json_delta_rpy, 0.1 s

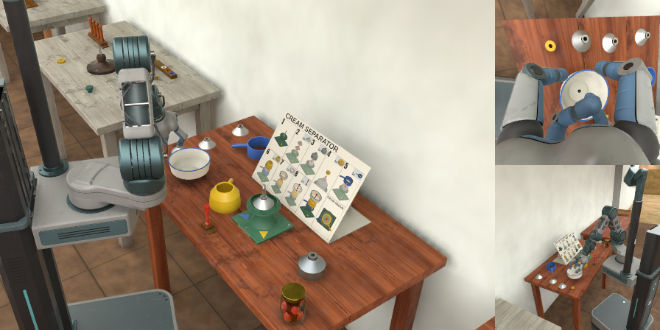R 308 336 135, 25 39 -89, 86 -52 1, 48, tips 0 -34 157, 52 0 157, 0 32 158, 23 0 98. Base. Camera 197 -1358 1216, 18 80 -58, 98 -22 0

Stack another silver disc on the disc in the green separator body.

{"arm": {"position": {"x": 1.6, "y": 16.7, "z": -8.7}, "rotation": {"roll": -0.6, "pitch": 0.1, "yaw": 1.5}}}
